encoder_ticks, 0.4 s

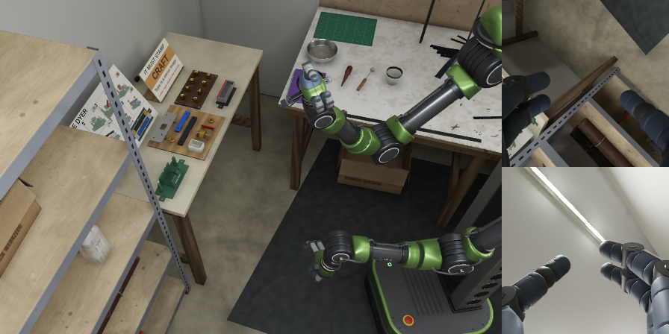R joints -12 43 100 -8 21 -86, 632 1 1641, 10 71 69, -30 69 -66, 26, tips 0 -22 145, 12 21 146, -12 21 146. L joints -10 17 85 -6 -90 -76, 614 61 903, 22 -59 -78, 7 81 -59, 64, tips 0 41 145, 12 -40 146, -12 -40 146. Torso joints 692. Base. Camera 846 709 2369, -5 -58 -81, -99 14 -4
1908,2539,3187,1959,2282,1064,26,0,-22,145,12,21,146,-12,21,146,1932,2236,3016,1977,1025,1185,64,0,41,145,12,-40,146,-12,-40,146,692,0,0,2048

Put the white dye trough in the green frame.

1866,2412,3257,1947,1993,861,27,0,-23,145,12,21,146,-12,21,146,1906,2180,3097,1964,1064,981,64,0,41,145,12,-39,146,-12,-39,146,692,0,0,2048
